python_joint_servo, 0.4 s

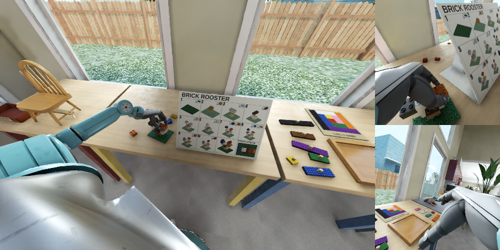R joints 31 13 13 128 -6 -78 41, 571 -394 313, 70 1 -71, 51 -70 50, 96, tips 15 -12 123, 21 106 124, 4 106 125. L joints -6 57 13 95 87 -49 4, 460 432 82, 7 -52 -85, -99 -13 -1, 16, tips 17 -25 124, 15 -66 125, 7 -45 62. Torso joints 250. Base. Head 36 46. Camera 156 47 584, 56 41 -72, 59 -81 0
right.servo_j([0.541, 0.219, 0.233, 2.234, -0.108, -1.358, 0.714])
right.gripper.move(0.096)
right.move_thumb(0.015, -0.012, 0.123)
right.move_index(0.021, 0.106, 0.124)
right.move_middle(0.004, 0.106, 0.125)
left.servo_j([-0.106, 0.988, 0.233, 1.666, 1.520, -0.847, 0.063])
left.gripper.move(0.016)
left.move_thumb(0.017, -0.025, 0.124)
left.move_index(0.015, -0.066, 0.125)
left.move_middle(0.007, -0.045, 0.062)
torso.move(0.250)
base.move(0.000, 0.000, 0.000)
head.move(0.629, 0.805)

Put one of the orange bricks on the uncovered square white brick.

left.servo_j([-0.118, 1.004, 0.250, 1.690, 1.514, -0.857, 0.095])
left.gripper.move(0.020)
left.move_thumb(0.017, -0.021, 0.124)
left.move_index(0.015, -0.069, 0.126)
